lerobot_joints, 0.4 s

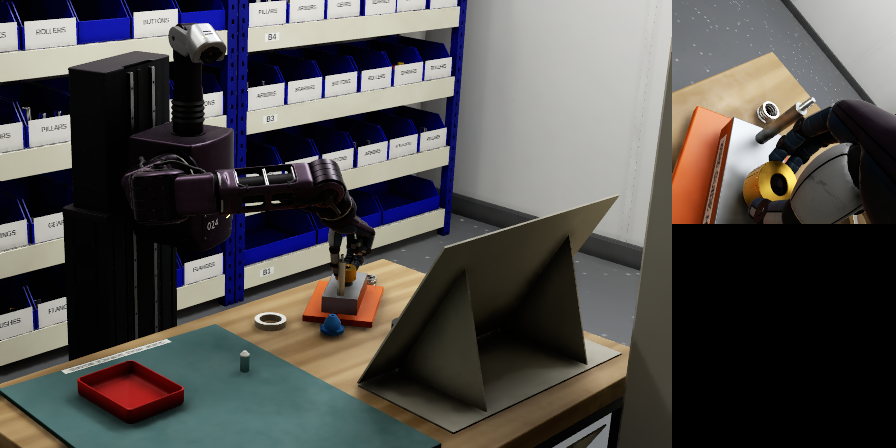R joints 116 57 -107 96 131 -67 -49, 473 -178 76, 1 0 -100, 16 99 0, 28, tips 16 18 104, 20 58 105, 5 59 105, -8 34 49, -18 33 44. Torso joints 504. Base. Camera 1177 -1876 759, -37 87 -31, 91 40 4
{"j1.pos": 116.1, "j2.pos": 57.2, "j3.pos": -107.2, "j4.pos": 95.6, "j5.pos": 130.9, "j6.pos": -67.4, "j7.pos": -48.6, "grip.pos": 35, "thumb_x.pos": 15.8, "thumb_y.pos": 18.1, "thumb_z.pos": 104.1, "index_x.pos": 20.2, "index_y.pos": 58.3, "index_z.pos": 104.9, "middle_x.pos": 4.8, "middle_y.pos": 59.4, "middle_z.pos": 104.8, "ring_x.pos": -8.0, "ring_y.pos": 33.7, "ring_z.pos": 48.6, "little_x.pos": -17.9, "little_y.pos": 33.3, "little_z.pos": 43.6, "t1.pos": 503.6, "forward.pos": 0.0, "left.pos": 0.0, "turn_left.pos": 0.0}

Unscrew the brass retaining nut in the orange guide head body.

{"j1.pos": 116.0, "j2.pos": 57.2, "j3.pos": -107.1, "j4.pos": 95.6, "j5.pos": 130.9, "j6.pos": -67.3, "j7.pos": -48.5, "grip.pos": 17, "thumb_x.pos": 9.7, "thumb_y.pos": 33.1, "thumb_z.pos": 100.1, "index_x.pos": 18.8, "index_y.pos": 53.2, "index_z.pos": 103.8, "middle_x.pos": 4.8, "middle_y.pos": 52.9, "middle_z.pos": 102.8, "ring_x.pos": -9.0, "ring_y.pos": 35.3, "ring_z.pos": 47.1, "little_x.pos": -18.0, "little_y.pos": 35.0, "little_z.pos": 43.2, "t1.pos": 503.6, "forward.pos": 0.1, "left.pos": 0.0, "turn_left.pos": 0.0}
